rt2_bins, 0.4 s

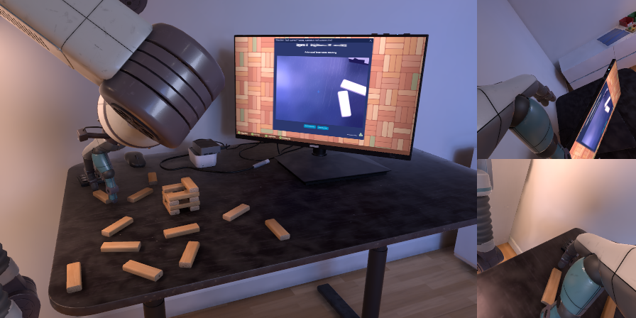R 297 65 26, 0 -1 -100, -24 97 -1, 58, tips 21 4 153, 21 111 154, 9 54 92. L 814 33 599, 0 0 -100, -100 0 0, 119, tips 21 14 152, 30 -130 154, 6 -130 154. Camera 142 -918 424, 47 82 -32, 86 -50 -1

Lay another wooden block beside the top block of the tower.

0 128 128 123 128 128 128 154 128 133 128 128 121 128 128 128 128 128 128 128 128 128 128 0 128 128 128 128 128 128 128 128 128
